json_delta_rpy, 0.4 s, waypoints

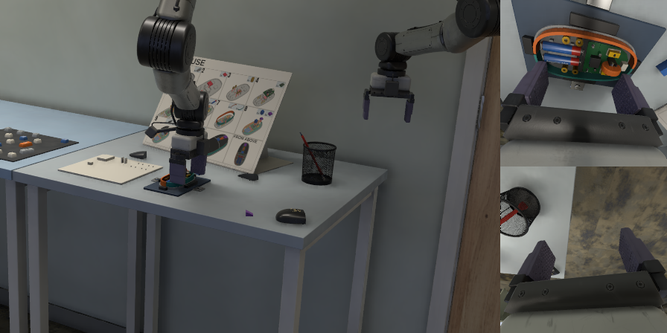R 54 -264 196, 0 0 -100, -43 -90 0, 94. L 153 225 35, 1 1 -100, 70 -71 0, 94. Base. Camera -1479 734 542, 89 -37 -27, -36 -93 6

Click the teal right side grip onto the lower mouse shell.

{"right": {"position": {"x": 0.3, "y": -1.1, "z": 1.1}}, "left": {"position": {"x": -0.9, "y": 0.3, "z": 7.2}, "rotation": {"roll": -0.5, "pitch": 0.3, "yaw": -0.1}}}
